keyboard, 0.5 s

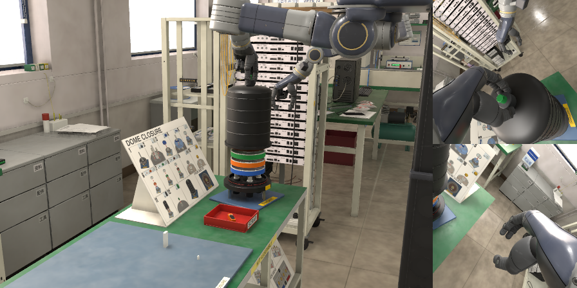R 265 315 1821, 0 100 0, -95 0 30, 40, tips 14 19 124, 24 74 126, 7 75 126, -10 40 66, -22 39 60. L 114 187 1591, 0 100 0, -33 0 -94, 24, tips 15 -28 124, 24 -66 125, 6 -66 125, -10 -43 56, -22 -42 51. Base. Camera 611, 0 25 97, 100 0 0

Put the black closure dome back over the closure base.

L> f90 x15
